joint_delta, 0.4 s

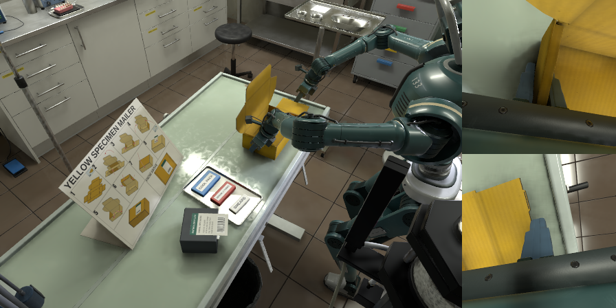R joints 80 40 -101 93 -116 60 -117, 547 -184 25, 35 4 -94, -2 -100 -6, 0. L joints 94 35 -125 91 65 -46 72, 568 202 18, 42 1 -91, 1 -100 0, 14. Torso joints 416. Base. Camera 158 1011 909, 38 -59 -72, -84 -54 0

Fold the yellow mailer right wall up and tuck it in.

R502558577529638428431540 L485493494492472507525500 T499
